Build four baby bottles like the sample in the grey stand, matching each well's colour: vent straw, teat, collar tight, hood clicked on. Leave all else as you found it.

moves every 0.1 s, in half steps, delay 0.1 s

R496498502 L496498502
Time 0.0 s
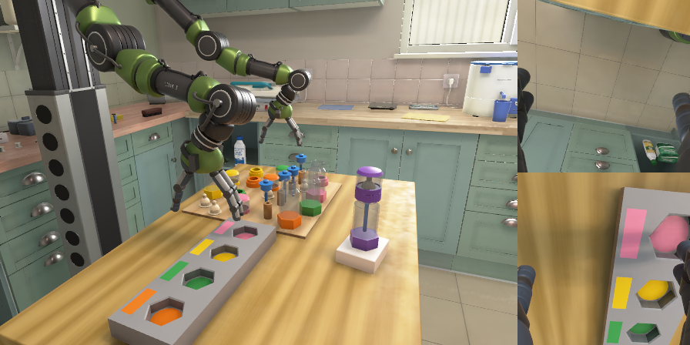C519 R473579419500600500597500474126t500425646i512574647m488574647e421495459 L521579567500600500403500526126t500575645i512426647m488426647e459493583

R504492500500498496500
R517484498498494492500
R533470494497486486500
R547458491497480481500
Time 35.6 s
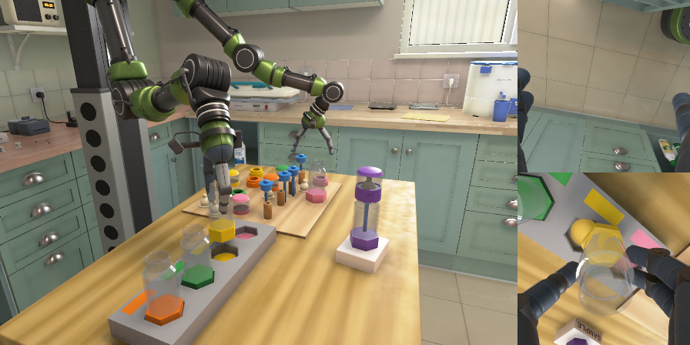C519 R484567399499600502468498595039t500471645i512528646m488528647e422526478 L553591576500600500403500526126t500575645i512426647m488426647e492505593

R505506470
R501502488499498498500
R499498498
hold
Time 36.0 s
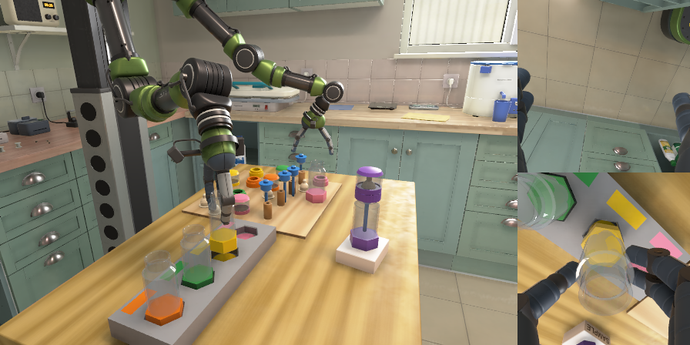C519 R485568395499600502466497594039t500471645i512528646m488528647e423525475 L553591576500600500403500526126t500575645i512426647m488426647e492505593

hold
hold
hold
R499496503
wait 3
R499506503
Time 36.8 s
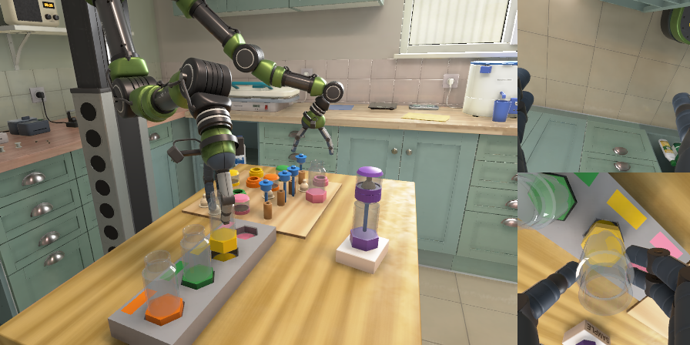C519 R485568395499600502466498594039t500471645i512528646m488528647e423525475 L553591576500600500403500526126t500575645i512426647m488426647e492505593

R497516504498498501500
R497524504
R497526504
R499526503
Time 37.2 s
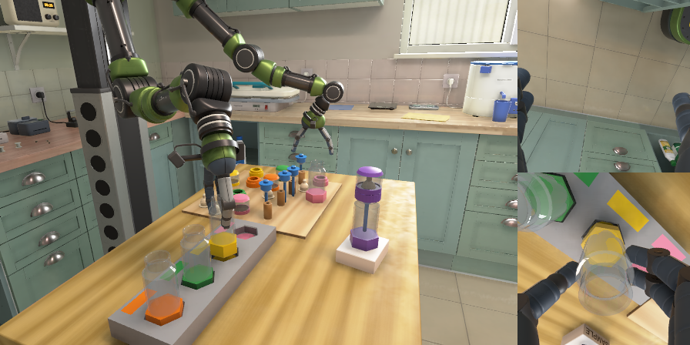C519 R485571395499600502465498594039t500471645i512528646m488528647e423525476 L553591576500600500403500526126t500575645i512426647m488426647e492505593

R499522503
R499518503
R499512503
hold
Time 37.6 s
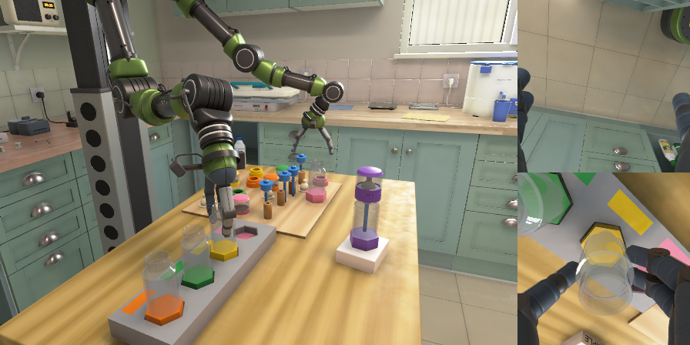C519 R485575395499600501465498594039t500471645i512528646m488528647e423525476 L553591576500600500403500526126t500575645i512426647m488426647e492505593

R496502502
hold
hold
R499498503
hold
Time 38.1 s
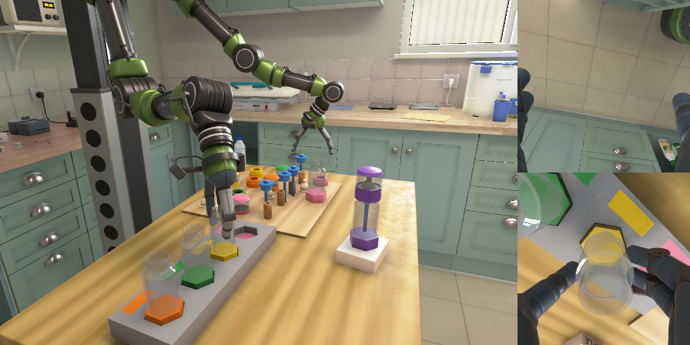C519 R485576395499600501465498594040t500471645i512528647m488528647e422526476 L553591576500600500403500526126t500575645i512426647m488426647e492505593

Rt500506499i500495499m500494499
R498496501t500499500i500499500m500499500
R498494501t500499500i500502500m500502500
Rt500498500i500503500m500503500
R499488503t500497500i500504500m500504500
R497480504t500494500i500507500m500507500
R499464503i500505500
